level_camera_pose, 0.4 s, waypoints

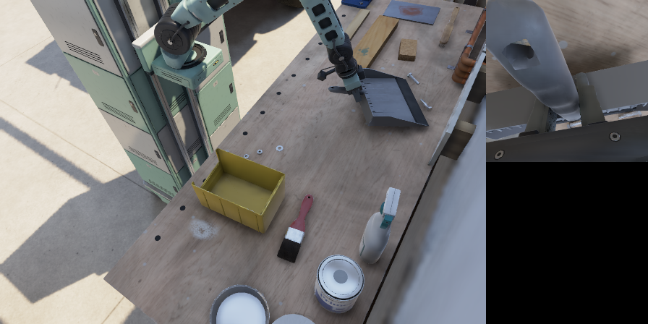R 303 868 905, 38 93 3, -5 -1 100, 22. Camera 1824, -9 80 60, 99 11 0
R576717476538593503495499600022

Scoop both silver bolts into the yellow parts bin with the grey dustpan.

R568705502527596493529499596000
